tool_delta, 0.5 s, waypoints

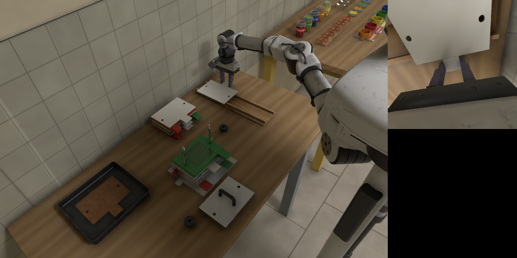R 98 822 1135, 0 100 -1, -75 1 66, 35. Base. Camera 856, -5 70 71, 100 7 0

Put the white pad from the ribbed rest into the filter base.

R544513451500500447492 B500500500
